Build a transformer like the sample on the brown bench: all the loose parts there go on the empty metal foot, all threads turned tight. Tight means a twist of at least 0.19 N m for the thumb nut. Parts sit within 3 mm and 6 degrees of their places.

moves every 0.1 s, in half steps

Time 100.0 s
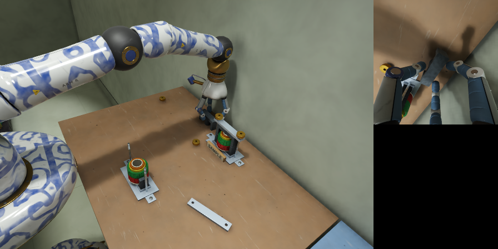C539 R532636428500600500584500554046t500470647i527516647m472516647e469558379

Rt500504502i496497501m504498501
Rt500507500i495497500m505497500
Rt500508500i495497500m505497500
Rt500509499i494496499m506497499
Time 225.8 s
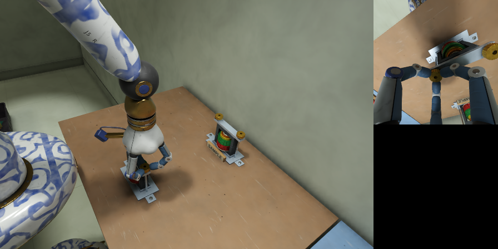C539 R485622347501600499541501591020t500482632i516508631m485510632e437496330

R497498499501614497500
R498498501499614498500
R498498501500616500500i479489484m518485482
R498498501499616498500
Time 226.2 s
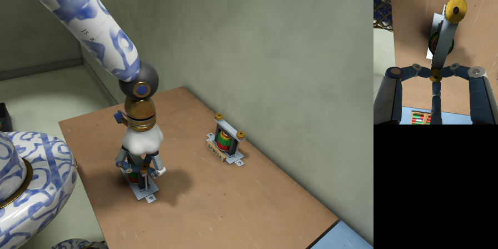C539 R485622347500600499598500519020t500482632i517508631m486510632e436496334

R498498501499614498500
R498498501499614498500
R500500500499606498500
R500500500499598498500
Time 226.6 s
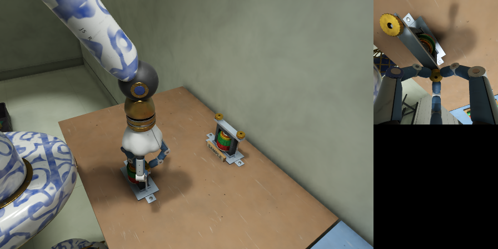C539 R484622347501600499581499442020t500482632i517508631m486510632e435496337

R500498500499588498500i478491483m517485482
R501498502499580498500
R501498502499572498500
R500498500500566500500
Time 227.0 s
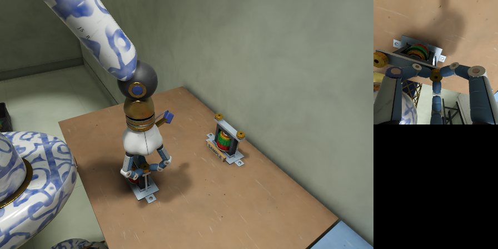C539 R484622347501600499534499406020t500482632i518507631m487510632e434496340

R502498499500558500500i477492483m516483482
R502498499500552500500
R502498499499536498500
Ri476493483
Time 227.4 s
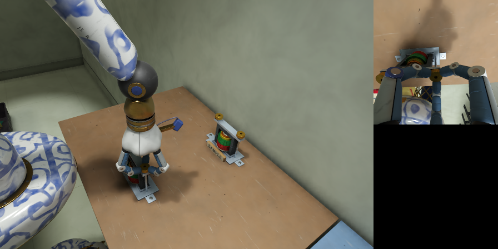C539 R484622347501600500499500400020t500482632i518507631m487510632e433496341

R502498499498504501500
Re503500495
hold
Ri476494483m516482482
